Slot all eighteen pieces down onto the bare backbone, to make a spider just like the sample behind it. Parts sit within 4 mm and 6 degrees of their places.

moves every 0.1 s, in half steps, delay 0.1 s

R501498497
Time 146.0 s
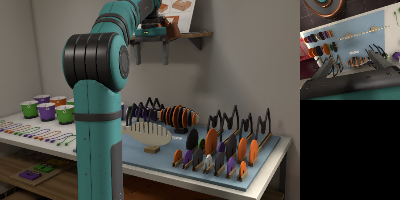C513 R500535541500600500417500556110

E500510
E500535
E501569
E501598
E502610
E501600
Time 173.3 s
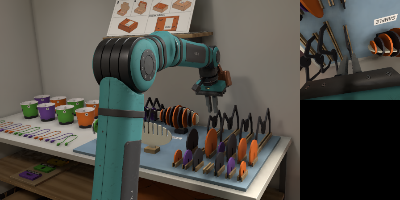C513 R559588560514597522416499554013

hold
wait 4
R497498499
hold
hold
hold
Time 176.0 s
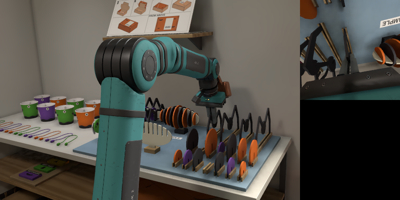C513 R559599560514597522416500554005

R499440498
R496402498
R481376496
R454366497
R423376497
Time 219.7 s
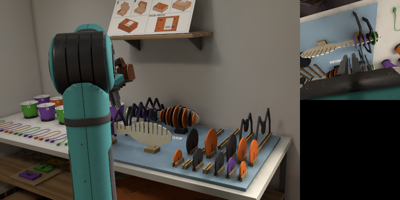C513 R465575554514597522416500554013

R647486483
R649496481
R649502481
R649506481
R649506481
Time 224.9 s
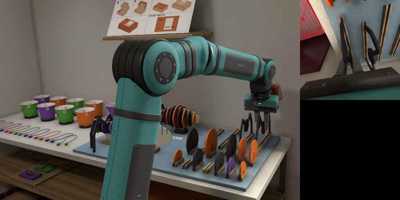C513 R600599534514596522416500554018

hold
hold
hold
R499488498
R499472498500500500500
R496442498
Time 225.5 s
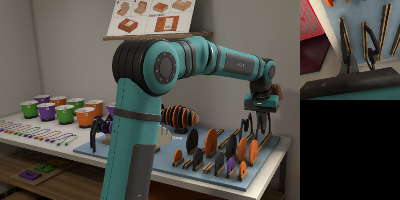C513 R600599534514597522416500554005

R492406498
R476380500
R449372503
R417384505
R387404508
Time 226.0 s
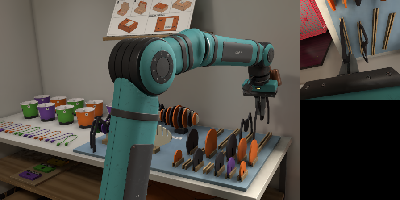C513 R598583534514597522416500554005

R367426510
R355446511
R348464511
R344474511
R341484511
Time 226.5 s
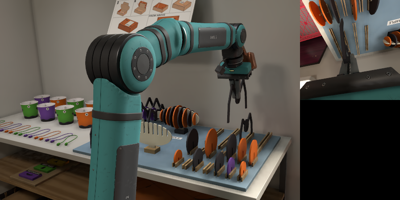C513 R574568537514597522416500554005

R342490512
R342496512
R344498511
R343500510
R343502510
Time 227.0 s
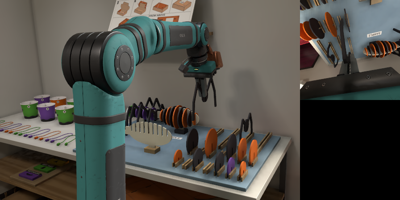C513 R544567542515597522416500554005

R343504510
R344504511
R342504512
R344502511
R344504511
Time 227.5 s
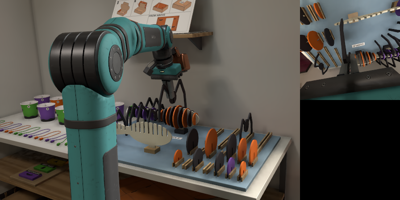C513 R516568546515597522416500554005

R344504511
R344508511
R344514511
R350524510
R360536507
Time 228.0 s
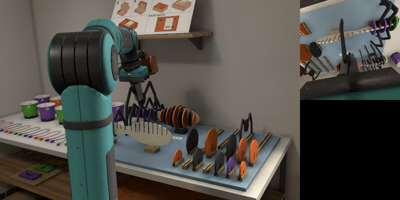C513 R486569550515596522416500554005

R384548506
R411558504
R442560503
R469554501
R486542497
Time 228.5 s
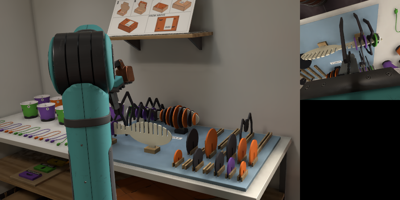C513 R461578553514597522416500554005

R496526498
hold
R501504497
hold
hold
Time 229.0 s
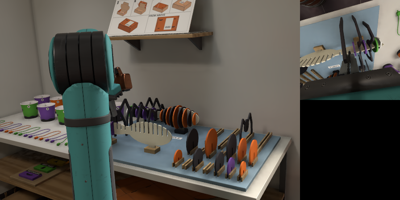C513 R460585554514597522416500554005

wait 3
R503496498
hold
hold
R502494496
R502490496
R502486496
R501484497
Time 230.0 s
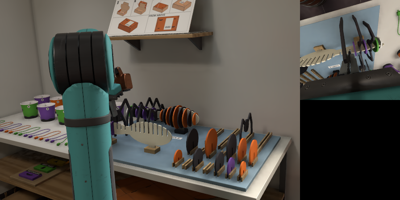C513 R460584554514597522416500554005

R501488497502500499500
R501496497505500497500
R501502497507500496500
R502504499507500496500
R502502499
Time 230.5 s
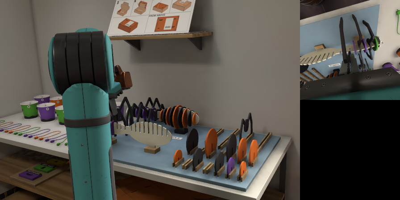C513 R460583553515596523416500554005

hold
hold
hold
R501506497
R501514497503500501500
R501524497
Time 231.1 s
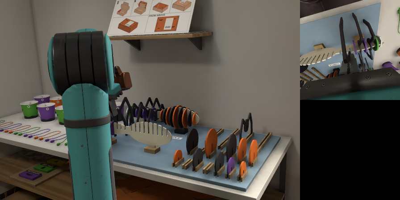C513 R460584554516595525416500554005

R501530497
R501536497
R501540497
R501544497
R501542497
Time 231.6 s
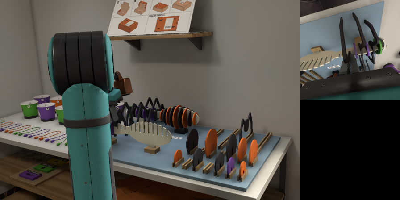C513 R460590554516595526416500554005

R501536497
R501530497
R502516496
R504506495
hold
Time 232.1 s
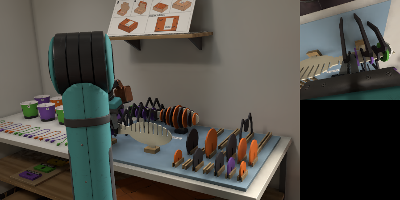C513 R460597554516595526416500554005

hold
hold
hold
R502498496499502498510
R502498496499502498508
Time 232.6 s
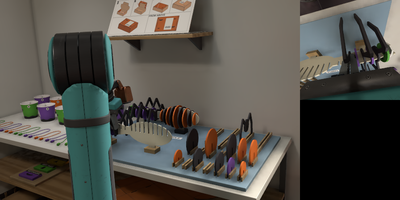C513 R460598554516595526416499554005

hold
R501498497
R501496497
R501482497
R501462497
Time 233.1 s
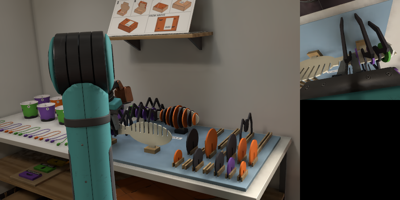C513 R461598553517595526416500554013

R501430497
R504404495
R517396486
R535404474
R564426452
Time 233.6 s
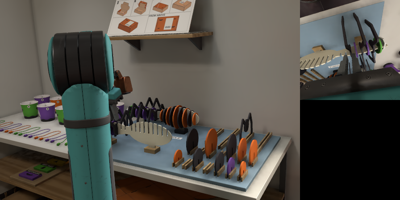C513 R461586553517595526416500554013

R591450434498500501500
R611476421
R618494413498500501500
R621508411
R620516410
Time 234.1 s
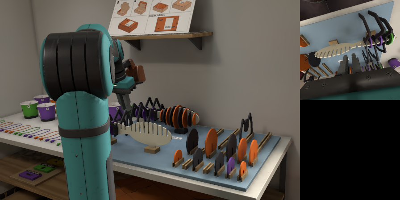C513 R476576540516595525416500554013

R622520408498500501500
R622522408
R623524410
R621524411
R620524410499500498500
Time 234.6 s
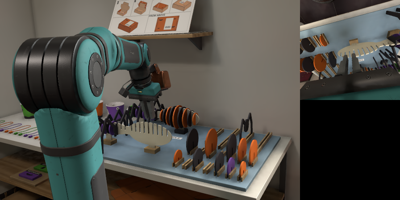C513 R498581522515596525416499554013

R618524411
R620524410497500499500
R620526410
R620524410
R620524410
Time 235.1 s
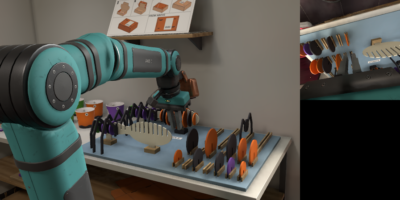C513 R521586503514596524416499554013

R620524410497500499500
R618524411
R615526413
R608526420
R590530432
